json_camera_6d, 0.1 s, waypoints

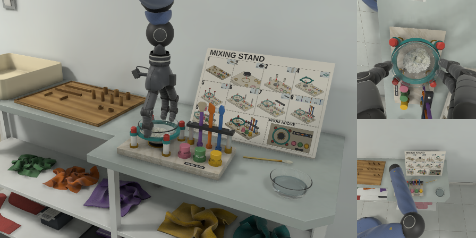R -59 8 1049, -3 92 39, 40 -34 85, 112, tips 0 -71 176, 15 64 178, -15 63 178. Base. Camera 518, 3 -92 -40
{"arm": {"position": [-0.059, 0.008, 1.049], "rotation": [-0.914, -0.186, 0.361, 0.405, -0.345, 0.847], "gripper": 0.112, "thumb": [0.000, -0.071, 0.176], "index": [0.015, 0.064, 0.178], "middle": [-0.015, 0.063, 0.178]}, "base": [0.000, 0.000, 0.000]}

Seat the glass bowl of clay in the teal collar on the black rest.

{"arm": {"position": [-0.059, 0.009, 1.049], "rotation": [-0.917, -0.183, 0.355, 0.398, -0.359, 0.844], "gripper": 0.098, "thumb": [0.000, -0.054, 0.177], "index": [0.015, 0.050, 0.178], "middle": [-0.015, 0.052, 0.179]}, "base": [0.000, 0.000, 0.001]}
